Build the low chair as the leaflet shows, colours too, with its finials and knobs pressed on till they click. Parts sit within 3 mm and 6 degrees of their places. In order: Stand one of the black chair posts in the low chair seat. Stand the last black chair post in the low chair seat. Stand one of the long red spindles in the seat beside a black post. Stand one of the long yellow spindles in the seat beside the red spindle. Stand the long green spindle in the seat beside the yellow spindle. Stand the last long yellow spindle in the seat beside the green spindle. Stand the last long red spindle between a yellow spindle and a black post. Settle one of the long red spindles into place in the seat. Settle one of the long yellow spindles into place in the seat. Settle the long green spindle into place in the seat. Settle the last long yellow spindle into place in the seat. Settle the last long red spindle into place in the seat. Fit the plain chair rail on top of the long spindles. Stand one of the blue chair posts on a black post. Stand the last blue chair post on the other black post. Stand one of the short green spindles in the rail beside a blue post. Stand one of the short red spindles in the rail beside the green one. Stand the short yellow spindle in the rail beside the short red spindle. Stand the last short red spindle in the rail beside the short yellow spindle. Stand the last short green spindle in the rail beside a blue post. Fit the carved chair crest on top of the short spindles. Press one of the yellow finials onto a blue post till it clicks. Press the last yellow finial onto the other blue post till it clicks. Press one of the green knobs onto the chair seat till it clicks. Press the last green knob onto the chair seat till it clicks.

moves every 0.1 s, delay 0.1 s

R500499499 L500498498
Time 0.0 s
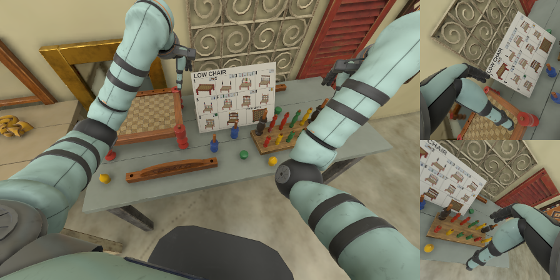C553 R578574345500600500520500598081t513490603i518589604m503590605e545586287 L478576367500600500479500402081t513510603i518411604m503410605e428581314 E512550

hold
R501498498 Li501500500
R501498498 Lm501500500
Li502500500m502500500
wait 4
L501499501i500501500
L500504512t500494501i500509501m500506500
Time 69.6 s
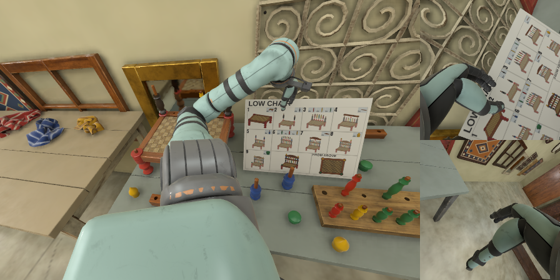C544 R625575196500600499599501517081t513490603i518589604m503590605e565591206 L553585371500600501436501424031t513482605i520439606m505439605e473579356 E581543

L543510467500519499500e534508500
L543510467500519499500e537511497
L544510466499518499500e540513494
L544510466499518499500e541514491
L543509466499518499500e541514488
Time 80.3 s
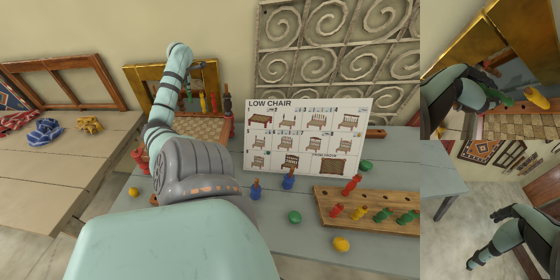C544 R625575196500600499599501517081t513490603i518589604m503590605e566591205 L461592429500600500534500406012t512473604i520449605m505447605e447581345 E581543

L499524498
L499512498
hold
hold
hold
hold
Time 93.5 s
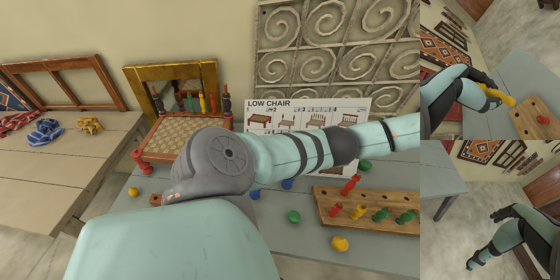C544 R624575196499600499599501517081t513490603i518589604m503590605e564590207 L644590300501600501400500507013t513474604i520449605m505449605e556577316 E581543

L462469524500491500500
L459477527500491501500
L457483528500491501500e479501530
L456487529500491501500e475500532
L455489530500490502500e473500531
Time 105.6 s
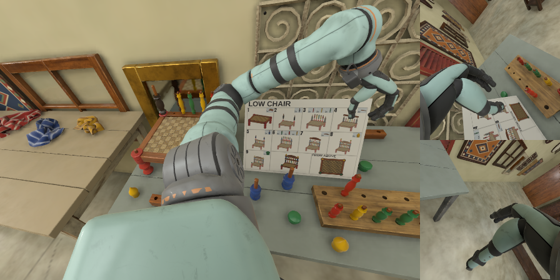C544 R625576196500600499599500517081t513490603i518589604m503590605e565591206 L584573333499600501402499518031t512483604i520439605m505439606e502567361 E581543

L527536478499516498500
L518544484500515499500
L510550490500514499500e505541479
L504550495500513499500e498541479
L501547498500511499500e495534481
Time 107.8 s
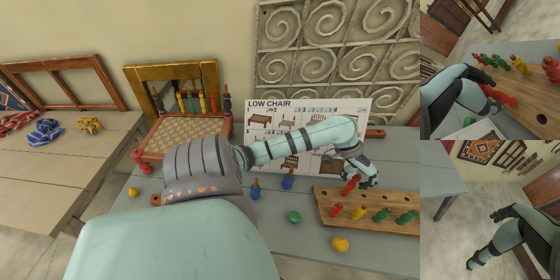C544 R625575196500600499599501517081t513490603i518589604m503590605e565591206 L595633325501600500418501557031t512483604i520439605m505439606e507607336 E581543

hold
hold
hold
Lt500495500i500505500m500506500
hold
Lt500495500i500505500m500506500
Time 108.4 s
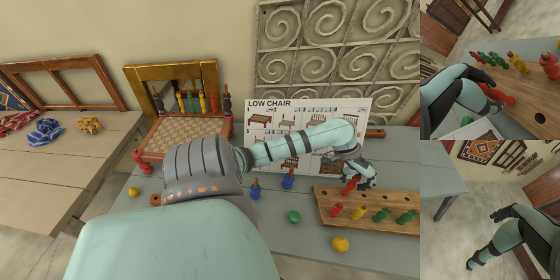C544 R625575196500600499599501517081t513490603i518589604m503590605e565590206 L595635325501600500418500557027t512481604i520441605m505442606e507608336 E581543

Lt500495500i500505500m500506500
Lt500496500i500505500m500506500
Lt500496500i500505500m500506500
Lt500501500i500506500m500502499
Lt500497499i500502499m500502498
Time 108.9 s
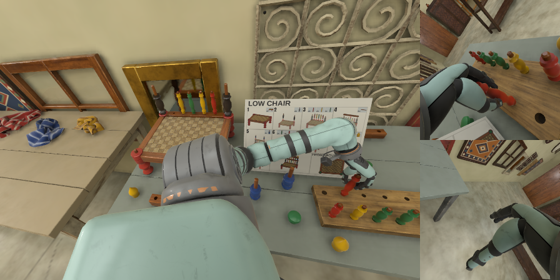C544 R625575196500600499599501517081t513490603i518589604m503590605e565590206 L595635325501600500418500557015t512476605i520448606m505449606e507608336 E581543

Lt501490497i499503498m500504497
Lt502483495i499504498m500506498
L499492499t502487497m500505499
L499480499t501489497
L497468500500497500500i499506498
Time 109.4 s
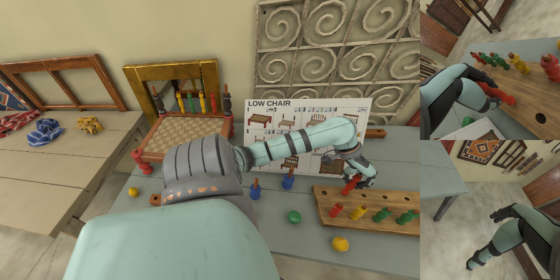C544 R625575196500600499599501517081t513490603i518589604m503590605e565590206 L595632325501600500418500557013t513474604i520448605m506450606e507607336 E581543

L494459502500494500500m499506497
L489454507500491500500t501489497e497482517
L482453512500489500500t501487496i499507498m500507497e490480520
L474456517500488500500t501485495m500507497e481478522
L467462521499487500500i498508498e473478521
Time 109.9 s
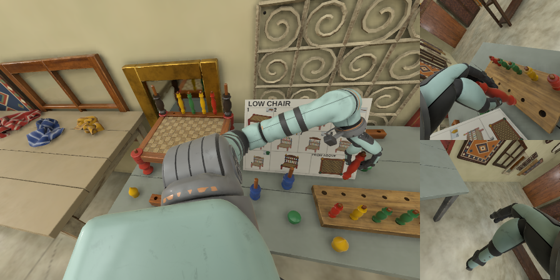C544 R625576196500600499599501517081t513490603i518589604m503590605e565591206 L589610329501600501410500544013t513475604i520448605m505450605e504598346 E581543

L462467524499487500500e466479519
L459474527500486501500i498508497e461482514
L458478528500485501500e458485509
L457481529500484501500e457488504
L456484529500484501500e458491500
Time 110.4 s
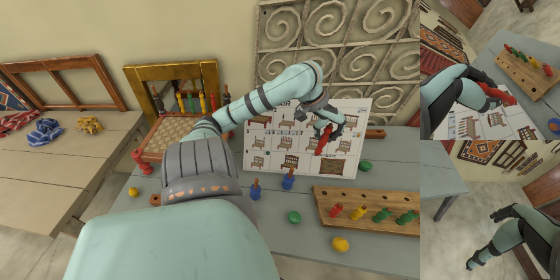C544 R625576196500600499599501517081t513490603i518589604m503590605e565591206 L568595344501600500402501518013t513474604i520448605m505450605e485588354 E581543

L456484529500484501500e459492497
L456484530500483501500e461492495
L455484530500482500500e464493492
L455484530500482500500e466494490
L455484530500482501500e469493490
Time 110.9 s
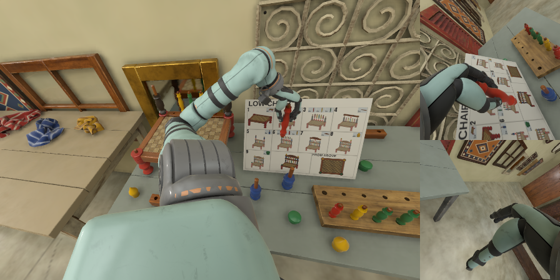C544 R625575196499600499599501517081t513490603i518589604m503590605e565591206 L544587360501600500401501486013t513474604i520448605m505450605e462584351 E581543

L455484530501481501500e471492490
L455484530501481501500e473492490
L455484530500481501500e476491490
L455484530500480501500e478491490
L455483530500480501500
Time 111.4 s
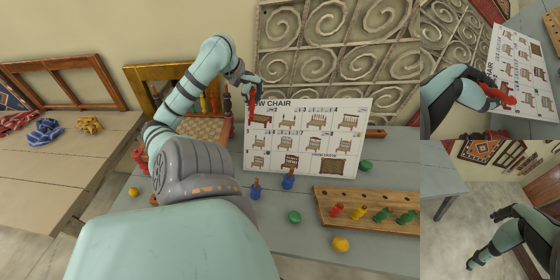C544 R625575196500600499599501517081t513490603i518589604m503590605e565591206 L520579376501600500412501453013t513474604i520448605m505450605e447581345 E581543

L455484530500481501500
L454484530501481500500
L454484530501480500500e488491494
L455484530500480501500e490490496
L455484530500481501500e492488498
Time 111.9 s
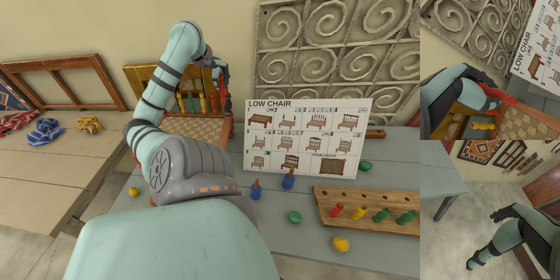C544 R625575196500600499599501517081t513490603i518589604m503590605e566591205 L496570393501600500434501425013t513474604i520448605m505450605e438575341 E581543

L454484530501481501500e494489499
L453484529501481501500e496490500
L453484529500481500500
L454484530500481500500
L454485530501482501500
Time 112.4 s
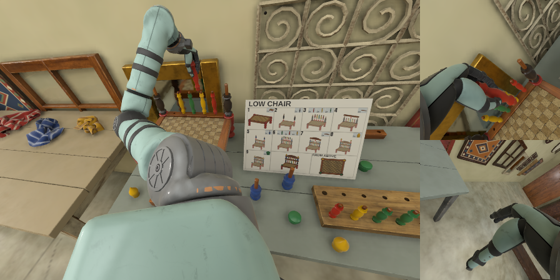C544 R625576196500600499599501517081t513490603i518589604m503590605e566591205 L473562409501600499464500407013t513474604i520448605m505450605e435568341 E581543

L454487529501482501500
L453491529501482501500e508489509
L452495530501483501500
L454505529501484501500
L456517527501484501500t500485495
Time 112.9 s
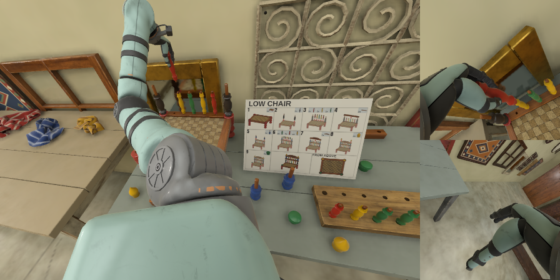C544 R625576196500600499599501517081t513490603i518589604m503590605e566591205 L448557426501600500496500400013t513474604i520448605m505450605e438559345 E581543

L464530522501484501500
L473542515500485501500
L482550508500486502500
L491553503501487501500
L496552500501489500500
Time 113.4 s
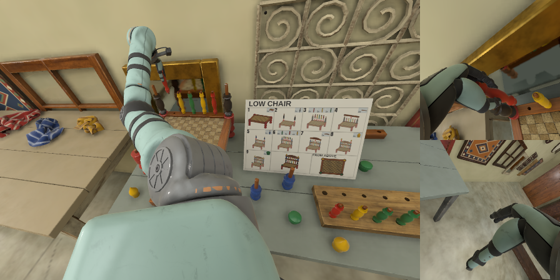C544 R625575196500600499599501517081t513490603i518589604m503590605e566591205 L434578435500600500523500403012t512474604i520448605m505450605e440563346 E581543

L498547498500490500500
L499539498500493500500
L499530498500496500500
L499518498500498500500
L499507499
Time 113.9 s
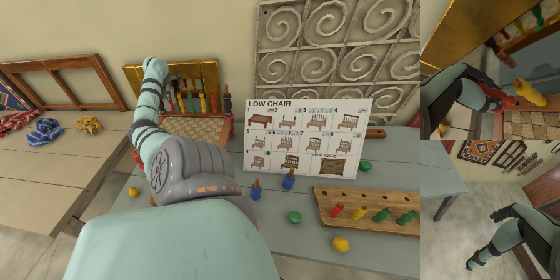C544 R625575196500600499599501517081t513490603i518589604m503590605e566591205 L434601435500600500537500407012t512474604i520448605m505450605e440577342 E581543

hold
hold
hold
L499499499501500502500
L499501499502500504500
L499503498
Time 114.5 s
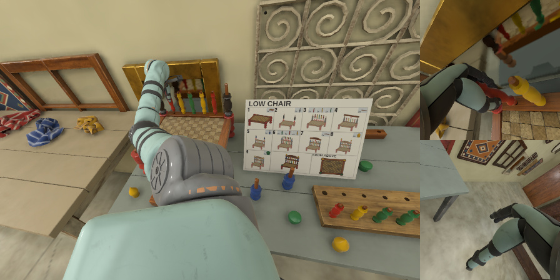C544 R625576196500600499599501517081t513490603i518589604m503590605e566591205 L434602435499600501537501407012t512474604i520448605m505450605e441578342 E581543

L499505498
L499505499
L499504499
L499504499
L499505500
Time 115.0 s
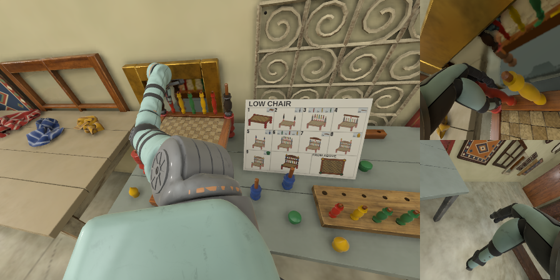C544 R625576196500600499599501517081t513490603i518589604m503590605e566591205 L434605435496600502537503407012t512474604i520448605m505450605e440580341 E581543

L499505500
hold
hold
hold
L498500499t501492498i500504499m500503499
L498498499t501500500i500500501m500500501
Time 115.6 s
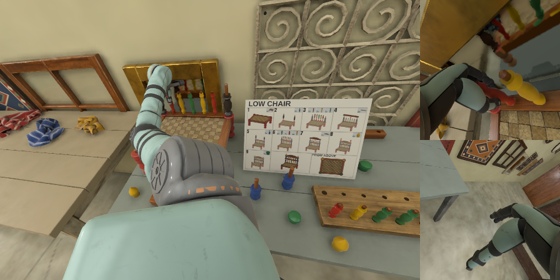C544 R625576196500600499599501517081t513490603i518589604m503590605e565591206 L434606436496600502537503407012t511474604i520449605m505450605e441580341 E581543

L499498499t501501500i500499500m500499500
Lt501502500i499498500m500498500
Lt500502500i500498499m500497499
L499496499t500503500i500497500m500497500
L499489499t501507500i500493500m500491500
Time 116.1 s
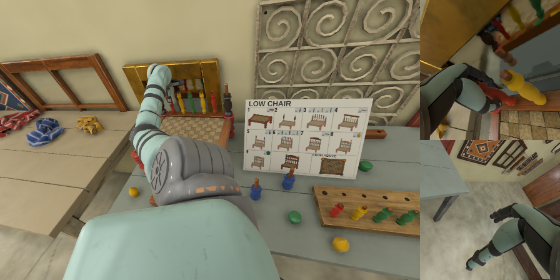C544 R625575196500600499599501517081t513490603i518589604m503590605e566591205 L433606435496600502537503407018t511477604i520446605m505448605e441580341 E581543

L500481499t501505500
L500472498
L499467498t501501500
L499467499
L499471499
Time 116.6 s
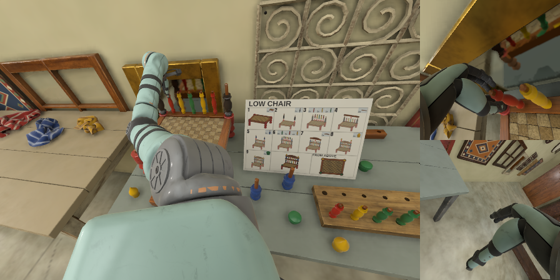C544 R625575196500600499599501517081t513490603i518589604m503590605e566591205 L433593435497600502537503407030t512482604i520439605m505439605e440575342 E581543

L500482499
hold
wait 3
Lt500497500i500502500m500503500
Lt500492500i500508500m500508500
Lm500507500
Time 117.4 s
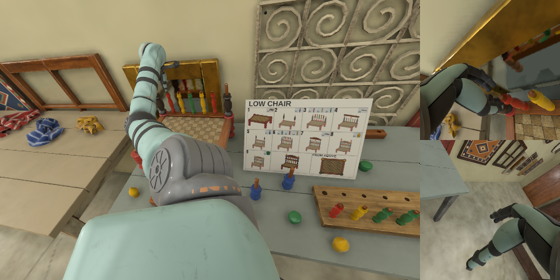C544 R625575196500600499599501517081t513490603i518589604m503590605e566591205 L434587435496600502537503407030t513482604i520439605m505440605e440571344 E581543

Lt501490498i500505499m500505498
Lt500500501i500501500m500502500
Lt500498500i500504500m500504500
Li500503501m500503501
Lt500496500i500504500m500503500
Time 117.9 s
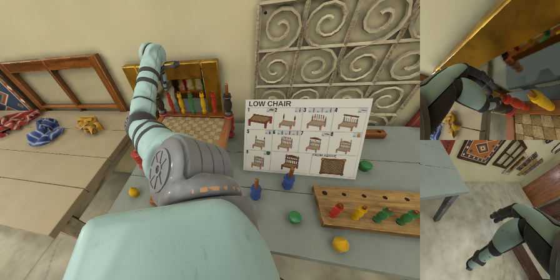C544 R625576196500600499599501517081t513490603i518589604m503590605e566591205 L433587435496600502537503407015t513475604i520447605m505447605e440571344 E581543

Lt501485495i499507497m500506497
Lt500499500i500502500m500501500
Lt500495498i500504499m500503499
L500498498499500498500t502487494i499507497m499507497
L501498497498500496500t500501500i500501500m500501500
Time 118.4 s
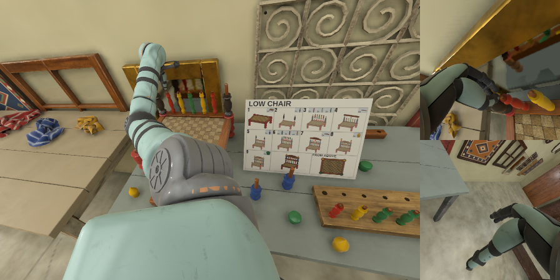C544 R625576196500600499599501517081t513490603i518589604m503590605e566591205 L433587435496600502537503407003t513467603i520452605m505452604e440571344 E581543

Lt501493498i499503499m500503499
Lt499509503i501496501m501496502
Lt499507503i501496501m500496502
Lm500496502
L500500499
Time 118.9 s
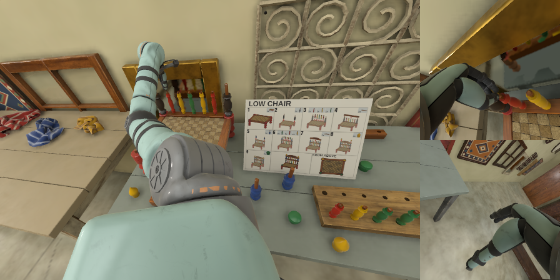C544 R625576196500600499599501517081t513490603i518589604m503590605e566591205 L434587435500600500537500407002t513467603i520453604m505453604e440570344 E581543

L499506499
L498511499
L499510499
L500506498
L500507498
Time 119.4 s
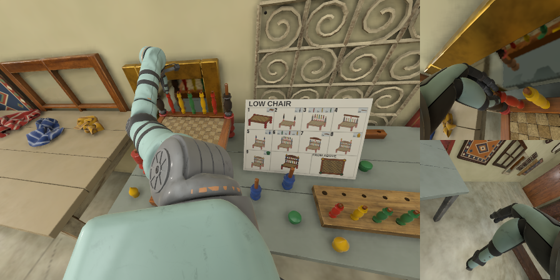C544 R625576196500600499599501517081t513490603i518589604m503590605e566591205 L434592435500600500537500407007t512471604i520451605m505451605e440573344 E581543

L499510498
L498513499m501497502
L498513500t501498500
L498510501m501495503
Lm501493504
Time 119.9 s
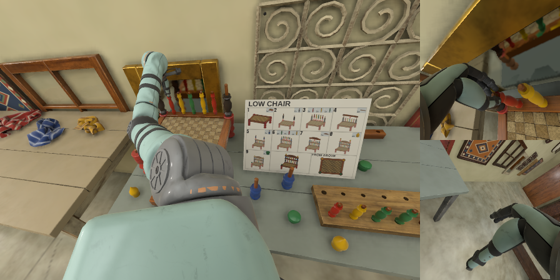C543 R625576196499600500599501517081t513490603i518589604m503590605e565591206 L434595436499600501537501407007t512472605i520451605m505455602e440575344 E581543

L498503500t501498499m500492505
L498497500t501498499
L498497500m500492505
L499496499
L499487498t500501500m501494503
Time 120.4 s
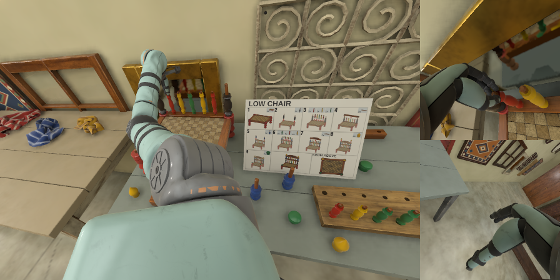C544 R625575196500600499599501517081t513490603i518589604m503590605e566591205 L434594435500600500537500407007t513470604i520450605m505450605e440574343 E581543

L501478498
L512482495m500502499
L525492493m500505497
L530498493
L528500493
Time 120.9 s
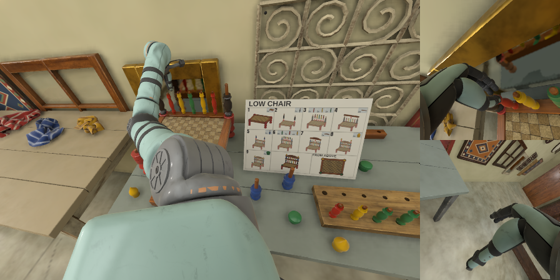C544 R625575196500600499599501517081t513490603i518589604m503590605e566591205 L442588433500600500537500407008t513470604i520450605m506449606e441573344 E581543

L517506495
L505511497
L499510498
L498507499
L498507499
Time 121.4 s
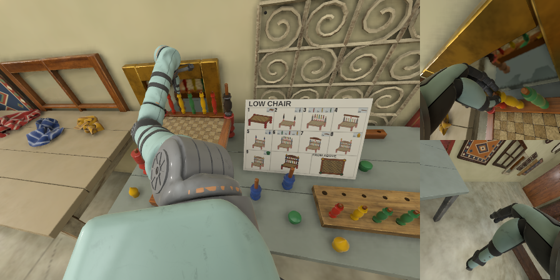C544 R625575196500600499599500517081t513490603i518589604m503590605e566591205 L448592432500600500537500407008t513470604i520450605m506450605e442577343 E581543

L499509498
L499512499t500495499i499502500m500500501
L499512500t501486496i498507498m499503500
L498509500t502478491i498511496m499506498
L498508500
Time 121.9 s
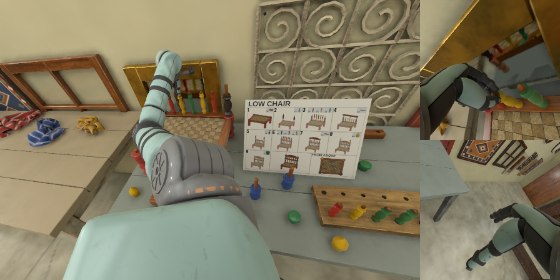C543 R625576196500600500599501517081t513490603i518589604m503590605e565591206 L448595433499600501536501407004t513470604i520452605m505454602e442579344 E581543

L498502501t502481492i499508497m500505499
L498497501t502484493i498506497
L498496500t501487495i498505498m500504499
L499495498t501490496i499504498m500503499
L499485497t500492497i499503499m500502500
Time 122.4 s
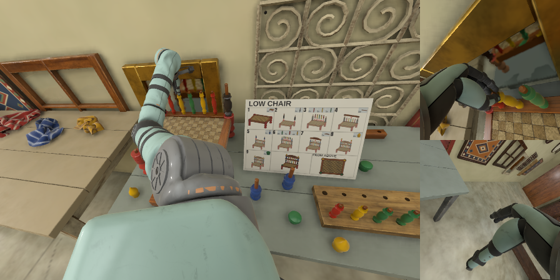C544 R625575196500600499599501517081t513490603i518589604m503590605e566591205 L448594432500600500537500407002t514468603i520453605m505453603e442578342 E581543

L499475497t500494498
L500480498
Lt499508503i501496501m501496502
hold
hold
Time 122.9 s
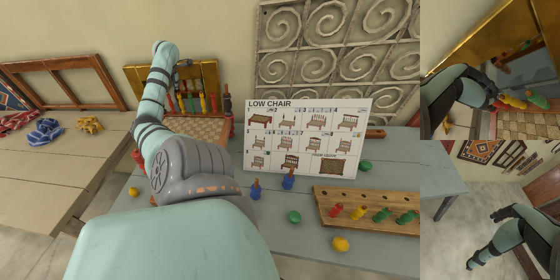C544 R625576196500600499599501517081t513490603i518589604m503590605e566591205 L448587432500600500537500407000t513466603i519453604m505453604e442575344 E581543

hold
L499498498
hold
L499498498
hold
hold
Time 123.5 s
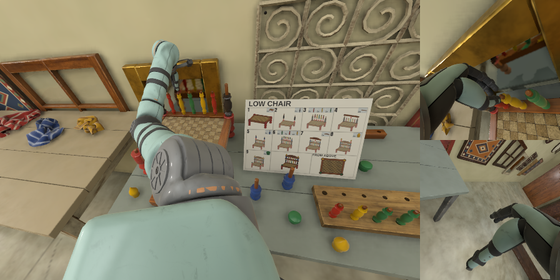C544 R625576196500600499599501517081t513490603i518589604m503590605e566591205 L448588432500600500537500407007t512471604i520451605m506451605e442575344 E581543

L511498496
L524498493
L530499492
L528500493
L516506496
